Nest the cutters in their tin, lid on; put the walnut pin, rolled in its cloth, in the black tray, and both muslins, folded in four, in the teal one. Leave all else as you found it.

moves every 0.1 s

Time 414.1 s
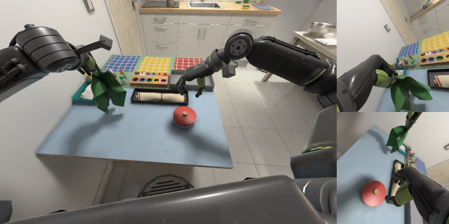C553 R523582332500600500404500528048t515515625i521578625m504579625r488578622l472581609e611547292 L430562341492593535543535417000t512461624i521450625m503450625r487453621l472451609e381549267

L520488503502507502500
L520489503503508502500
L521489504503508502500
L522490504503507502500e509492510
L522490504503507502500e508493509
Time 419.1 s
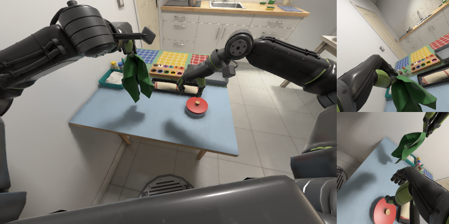C552 R525584339500600500404500528048t515515625i521578625m504579625r488578622l472581609e613549299 L469550358499587550502550414000t512460624i521450625m502450625r487453621l472451609e399544291

hold
hold
hold
hold
hold
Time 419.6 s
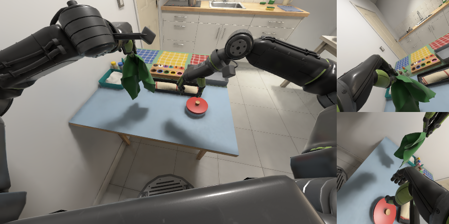C552 R525584339500600500404500528048t515515625i521578625m504579625r488578622l472581609e613549299 L469550357499587550502550414000t512460624i521450625m502450625r487453621l472451609e399544291

hold
hold
hold
hold
hold
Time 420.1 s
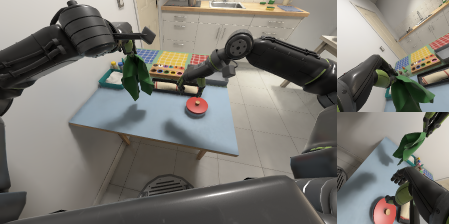C552 R525584339500600500404500528048t515515625i521578625m504579625r488578622l472581609e613549299 L469550357499587550502550414000t512460624i521450625m502450625r487453621l472451609e399544291

hold
hold
hold
hold
hold
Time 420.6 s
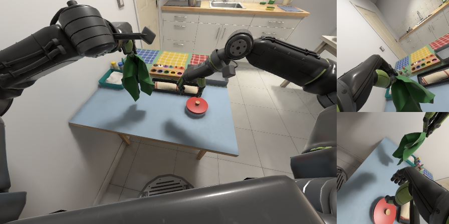C552 R525584339500600500404500528048t515515625i521578625m504579625r488578622l472581609e613549299 L469550357499587550502550414000t512460624i521450625m502450625r487453621l472451609e399544291

hold
hold
hold
hold
hold
